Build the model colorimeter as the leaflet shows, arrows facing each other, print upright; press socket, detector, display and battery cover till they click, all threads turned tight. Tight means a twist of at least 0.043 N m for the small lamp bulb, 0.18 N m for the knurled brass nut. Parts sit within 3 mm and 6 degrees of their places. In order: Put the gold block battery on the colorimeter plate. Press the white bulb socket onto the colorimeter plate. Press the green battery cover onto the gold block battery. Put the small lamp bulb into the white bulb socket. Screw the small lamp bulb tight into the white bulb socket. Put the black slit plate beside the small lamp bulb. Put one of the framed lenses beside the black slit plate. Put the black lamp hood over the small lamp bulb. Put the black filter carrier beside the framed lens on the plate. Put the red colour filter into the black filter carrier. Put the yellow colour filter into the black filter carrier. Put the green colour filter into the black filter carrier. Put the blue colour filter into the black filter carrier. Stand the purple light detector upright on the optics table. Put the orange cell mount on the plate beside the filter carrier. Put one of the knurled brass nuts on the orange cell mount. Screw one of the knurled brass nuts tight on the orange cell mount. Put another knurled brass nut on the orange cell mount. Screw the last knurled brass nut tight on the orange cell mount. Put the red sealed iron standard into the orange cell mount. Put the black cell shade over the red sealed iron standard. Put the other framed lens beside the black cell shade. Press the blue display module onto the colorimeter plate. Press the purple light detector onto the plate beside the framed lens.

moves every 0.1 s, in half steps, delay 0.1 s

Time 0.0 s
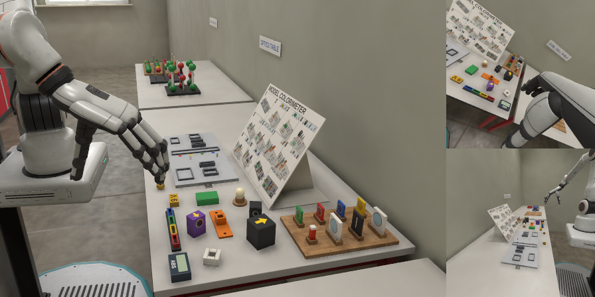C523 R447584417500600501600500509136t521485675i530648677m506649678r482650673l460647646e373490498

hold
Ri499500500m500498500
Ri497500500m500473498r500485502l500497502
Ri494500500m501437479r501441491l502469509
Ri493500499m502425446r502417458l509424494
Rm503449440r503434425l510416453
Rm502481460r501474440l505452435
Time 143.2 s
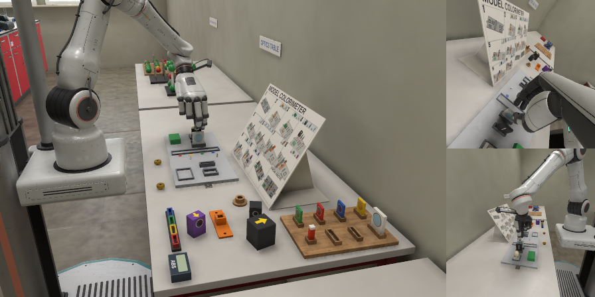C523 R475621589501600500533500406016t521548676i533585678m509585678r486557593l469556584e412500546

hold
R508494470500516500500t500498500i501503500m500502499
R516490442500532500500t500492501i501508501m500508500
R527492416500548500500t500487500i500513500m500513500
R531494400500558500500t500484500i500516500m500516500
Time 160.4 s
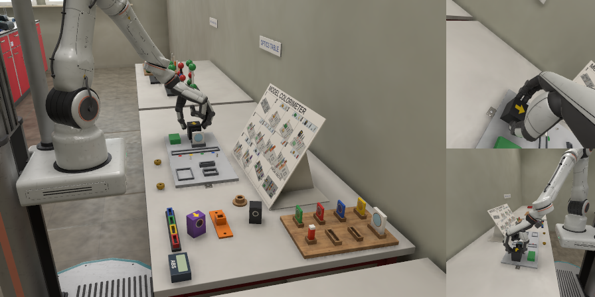C523 R469630614501600500598499522061t521525676i534608678m509607678r486558588l469557580e403495536

R500480498r500500503l501500502
R500468498r500500503l501500502
R500460498r500499502l500500502
R500462498r500499502l500500502
R500472498l501499502
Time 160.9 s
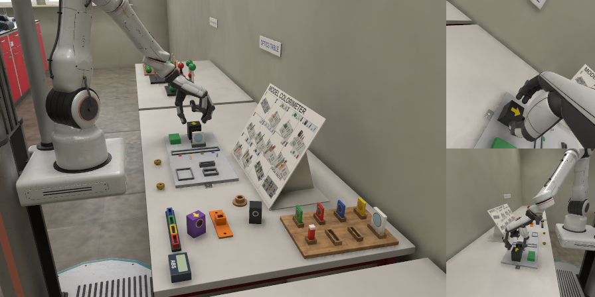C523 R469623614501600500598499522061t521525676i534608678m509607678r486558593l469556583e401493532

R500484498l501499501
hold
hold
R502496496i500499500m500499500
R512482484t500506500i500493500m500494500
R526466468t500512500i500487500m500488500
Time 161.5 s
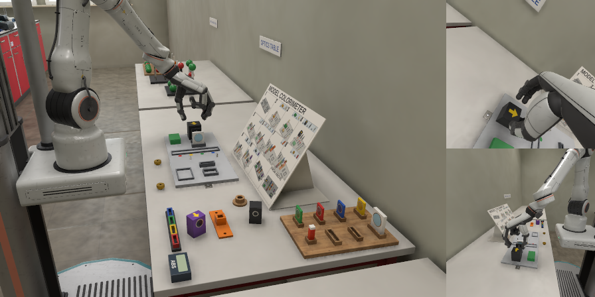C523 R469620614501600500598499522061t521525676i534608678m509607678r486557594l470555584e400493530

R542462444t500511500i500487500m500488500
R556468426t500509500i500494500m500495500
R563474414t500502500i500497500m500497500
R561478412t500502500
R557482410t500502499i499497499m500497499r500500499
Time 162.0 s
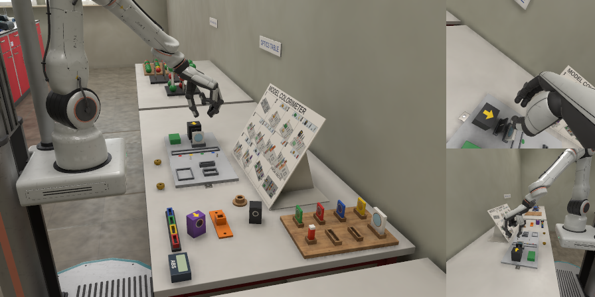C523 R481612599500600500598500522034t521539676i534594678m509595678r486557594l470555584e396491519

R555486404t500501500i499500500m500499500r500499500
R553488402t500501500r499500500
R549490400i500501500r500500501
R543490400r500501500
R539492398
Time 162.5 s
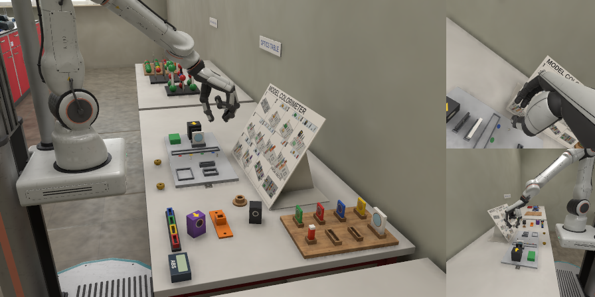C523 R496609574500600501597500522031t521540676i533593678m509593678r486557594l470555584e392490512

R531494404
R525496408
R519496412
R515498416
R511500416
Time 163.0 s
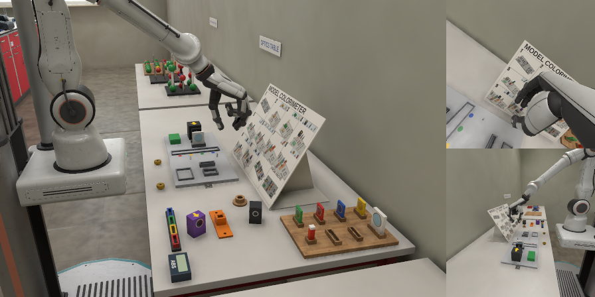C523 R504608549500600501598500522031t521540676i533593678m509593678r486557594l470555584e388490511

R507502418496500500500
R501502416
R497504414
R493506406
R489506402
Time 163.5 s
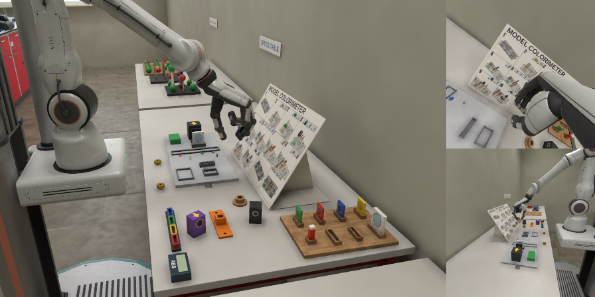C523 R505608527500600501598500522031t521540676i533593678m509593678r486557594l470555584e386490511

R483508398
R475510396498500502500
R469514398
R463516398
R459518402
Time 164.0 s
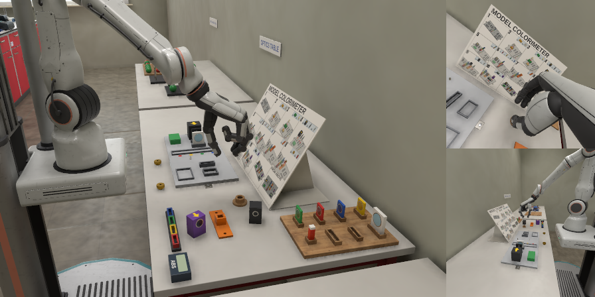C523 R500610500501600501598499522031t521540676i533593678m509593678r486557594l470555584e386490513

R453518404
R449522406
R445524408
R443528412
R439530414
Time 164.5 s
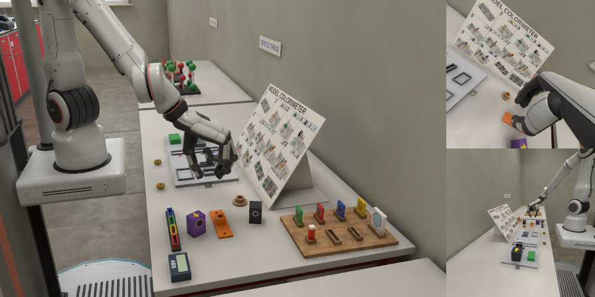C523 R488615474501600501598498522031t521540676i533593678m509593678r486557594l470555584e390490511

R437536418
R438542424
R442550434
R450554446
R466552466
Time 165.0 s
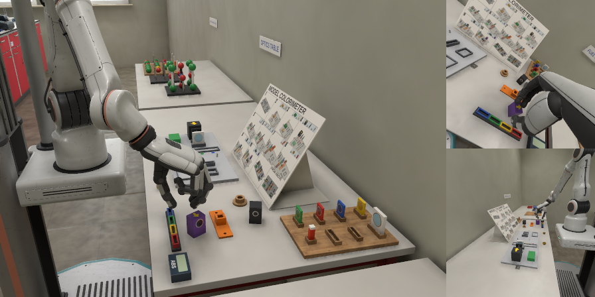C523 R470627451502600501598498522031t521540676i533593678m509593678r486557594l470555584e398492498

R482542484
R492534498i501506502
Ri502508502
Ri501501500m500501500
hold
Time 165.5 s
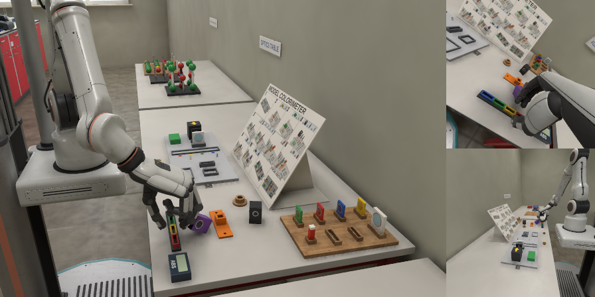C523 R467634447501600500598499522031t521540676i534594678m509592678r486557594l470555584e401493493

hold
hold
R498500502
R498500504
hold
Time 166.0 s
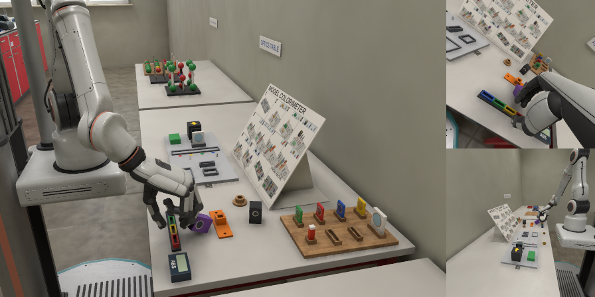C523 R467634447500600500598500522031t521540676i534593678m509593678r486557594l470555584e401493493

hold
hold
R502506502
R502514502
R502522502
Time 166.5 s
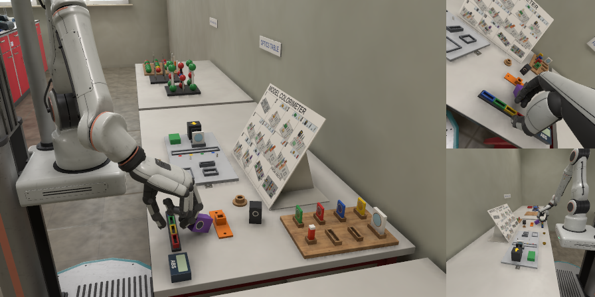C523 R467635448500600500598500522031t521540676i534593678m509593678r486557594l470555584e401493493

R502524502
R502522502
R500518502t500502500i500498500m500498500
R500512502500500500500t500504500i500496500m500496500
R500506500m500496500
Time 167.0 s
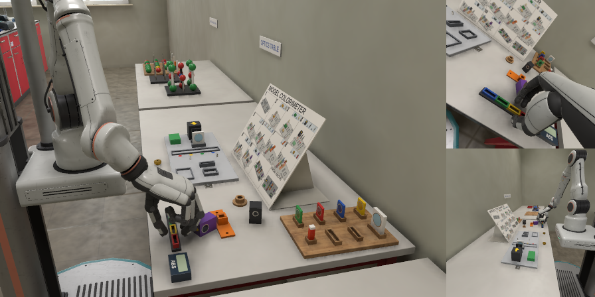C523 R467641448500600500598500522030t521541676i534592678m509592678r486557594l470555584e404494489

R500502500i499500500m500499500
Rt501507498i499497499m500497498r500500497l500501498
Rt500499500i499500500m500499500r500499500l500500501
Rt500504499i500498499m500497499r500500498l501500499
Rt499497501i501501501m500500501r500500501l501500501
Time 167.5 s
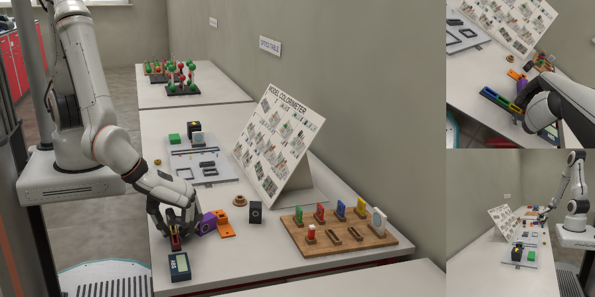C523 R467642448500600500598500522020t522546676i533588677m509587677r486557593l469556584e405495488

Rt500501501i501498501m500497501r500500501
Rt500501501m500497501
Rt500503500i500495500m500495500
Rt500504500i500494500m500495500
Rt500504500i500494500m500499500
Rt500499500i500494500
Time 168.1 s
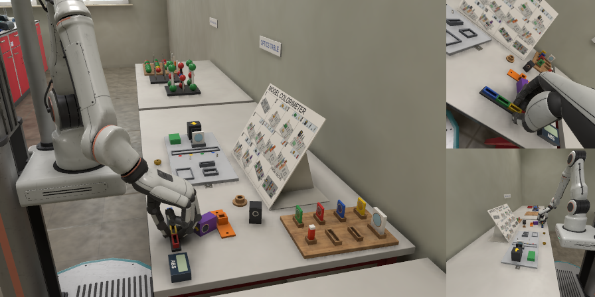C523 R467641448500600500598500522013t522548677i534583678m509582678r486557594l470556584e404495488

Rt500504499i499498499m500497499
Rt501511497i498495498m500494498r500501497l500500497
Rt501519495i498494497m499492497r500500496
Rt502519494i498492497m499492496r500500496l501501496
Rm499490496r500500496l501501496
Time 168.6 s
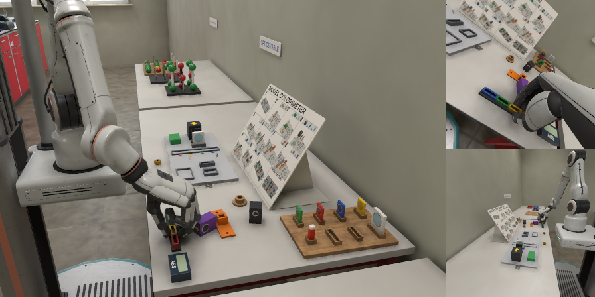C523 R467641448500600500598500522011t521549677i533581678m509581678r486557591l470556582e404495488

R500494500i499491497r500500496
R500486500r500501496l500501497
R500478500r500501496l500501497
R500476502
R500484502r499501496l500501497
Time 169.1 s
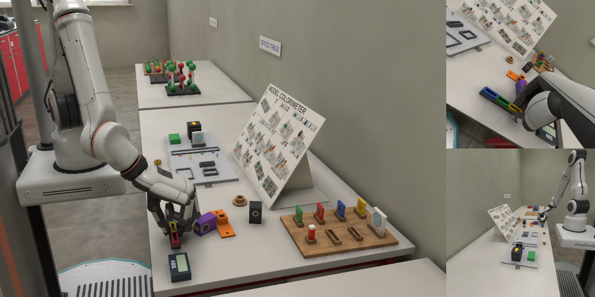C523 R467639448500600500598500522010t522550676i534581678m509581678r486558585l470558576e403494490

hold
hold
R504472504500502500500r500502498l500501498
R512442510500504500500
R526422524500508500500
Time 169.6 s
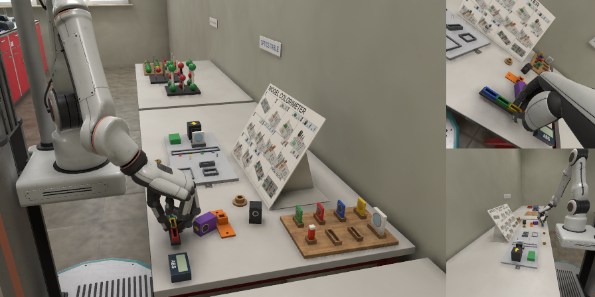C523 R468635448500600500598500522010t522550676i534581678m509581678r486559580l469559573e401493493

R540418538502512500500
R552424552502518500500
R560432560500520498500
R560444564500522498500
R554454562500522498500
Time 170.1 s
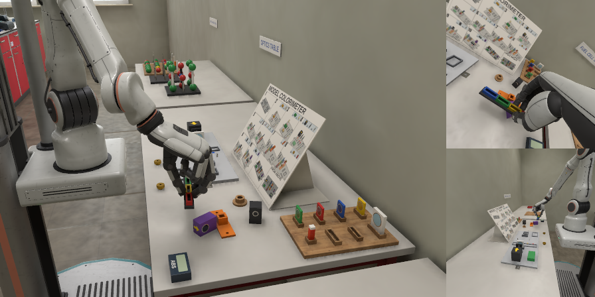C523 R481614461500600500600500507010t522550676i534581678m509581678r486560579l469560572e387490514

R546466558502520498500
R540472554502518498500
R534478548502516498500
R530480546500516498500
R526484542500516498500
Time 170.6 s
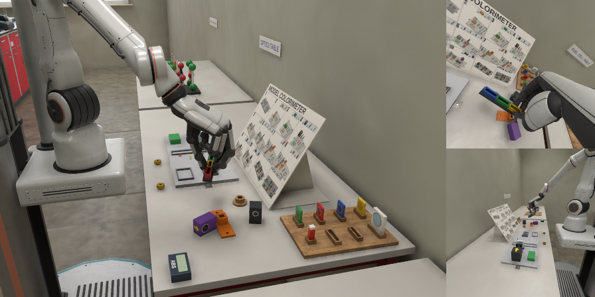C523 R491606474500600500600500491010t522550676i534581678m509581678r486560579l469560572e380491517

R524484540502514498500
R520486538502512498500
R518488536502512498500
R518490536502512498500
R516490538502512498500
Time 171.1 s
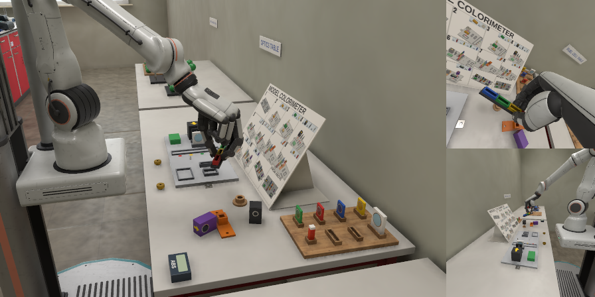C523 R497603485500600500598499478010t522550676i534581678m509581678r486560579l469560572e376491516

R516492540502512498500
R514492540500514500500
R514492542500516500500
R514492548502516498500
R512492556502518500500
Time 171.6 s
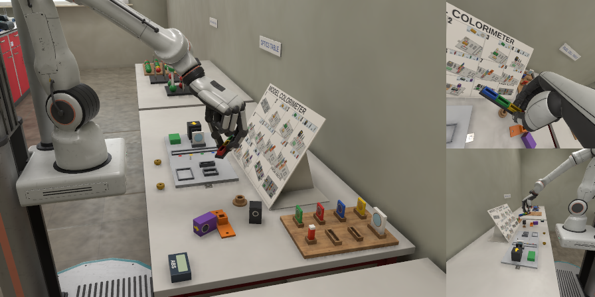C523 R501601495501600500594499466010t522550676i534581678m509581678r486560579l469560572e376491513

R510494566500522500500
R508496580500528500500
R503498594500534500500
R493500600500536500500
R481506604502536500500
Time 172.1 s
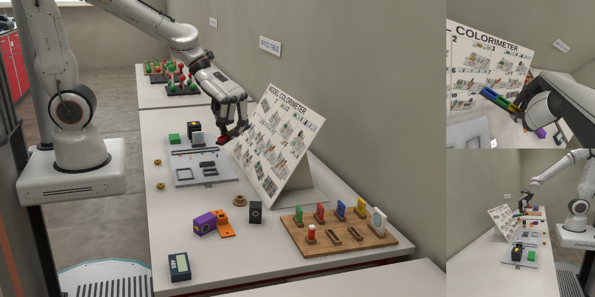C523 R503599515502600499583498445010t522550676i534581678m509581678r486560579l469560572e381491509

R469512606502536500500
R459518602502536502500
R451524596502534504500
R445528592502532504500
R441532586504530504500
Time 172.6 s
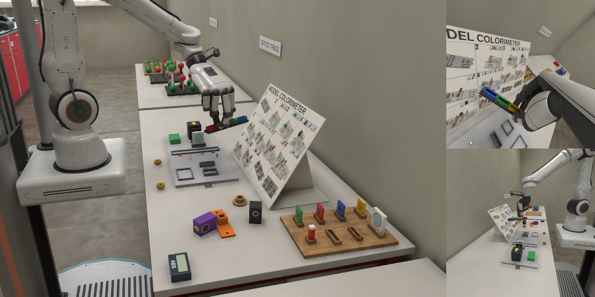C523 R493603545503600497557496418010t522550676i534581678m509581678r486560579l469560572e398491517

R436538582504528504500
R432544576502528504500
R432548572502526504500t501517495m500489495r499501500
R434558564504524504500
R436566556504522504500
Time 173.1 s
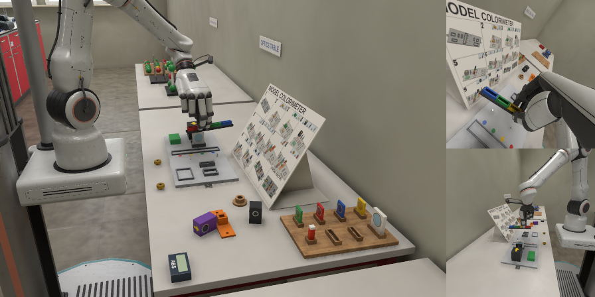C523 R476614566503600496535495406010t522550677i534581678m509581678r485561579l469560572e406494532

R444574546504518504500
R456578534504512504500
R474568518504508504500
R488548506
R496524500
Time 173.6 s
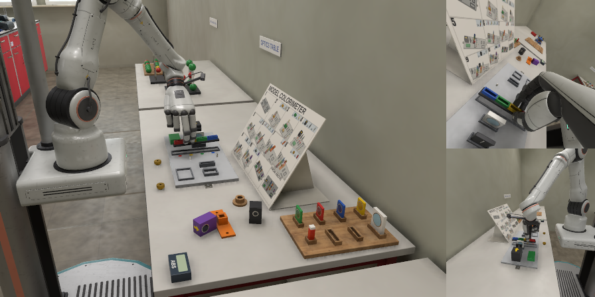C523 R465632576503600496523495403010t521550677i534581678m510581678r485561580l469560572e411499545

hold
hold
hold
hold
hold
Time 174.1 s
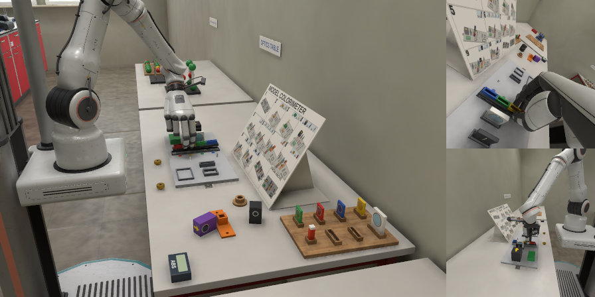C523 R465635576501600497522497403010t521550677i534581678m510581678r485561580l469560572e412500546

R498500496
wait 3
R500500496
R500504496498502500500
R500508496498504502500
R500508498
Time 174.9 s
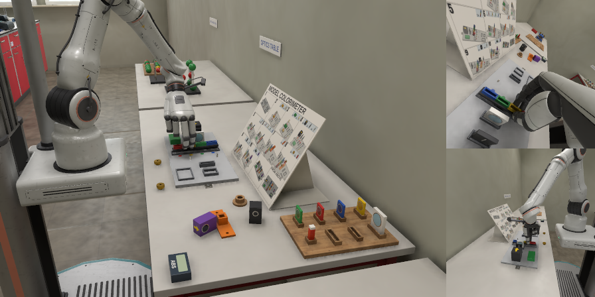C523 R465636575501600496521496402010t521550677i534581678m510581678r485561580l469560572e413501547

R500508496500502500500
R498508496
R498508498i498493497m498489494
R500508498
R500506498
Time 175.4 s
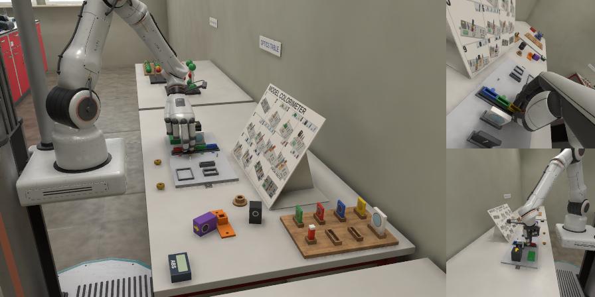C523 R465638575500600496520496402010t521550677i534581678m509581678r485561580l469560572e414502548

R500498498
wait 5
Rt503516495i499494498m500490495
Rt501507498i500497499m500495498
Rt500499500i500501500m499500500
Rm500501500
